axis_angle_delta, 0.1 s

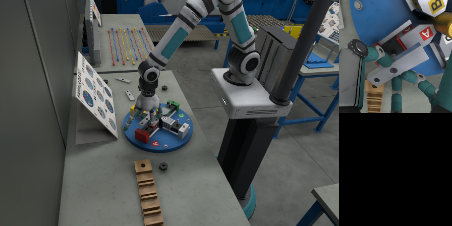R 510 121 117, -1 0 -100, -77 64 1, 23, tips 0 -21 132, 110 -36 130, 9 16 132, -9 17 132, -110 -36 130. Base. Camera 602 956 835, -17 -76 -62, -98 16 8

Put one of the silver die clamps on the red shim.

position: 0.0 0.1 -0.5; rotation: 0.03 1.00 0.00 1.0; gripper: 0.8; thumb: 0.0 1.7 -1.3; index: 0.1 0.0 -0.1; middle: 0.1 -1.7 -1.0; ring: -0.1 -1.6 -0.9; little: -0.1 0.0 -0.1
base: 0.0 0.0 0.0
